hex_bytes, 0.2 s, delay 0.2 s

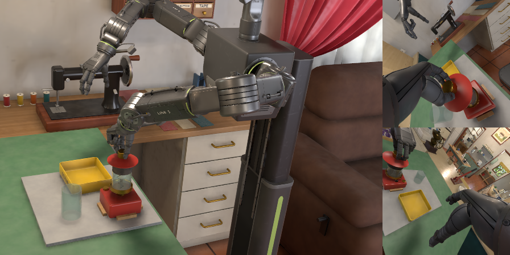R -241 649 1612, 0 100 0, -59 0 -80, 81, tips 13 -11 103, 20 89 104, 5 90 105, -8 34 56, -18 33 50. L -119 732 1347, 0 100 -1, 51 -1 -86, 23, tips 12 -22 104, 20 -59 105, 4 -58 105, -8 -34 52, -17 -33 47. Base. Camera 1793, 5 42 90, 99 -11 0

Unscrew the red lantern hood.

7F77FD8028008008000008008008008008008008008008008008008008008008008108027FC802816606E247F486582A8067CD81A7FB7D181A8018017F1800800800800800800
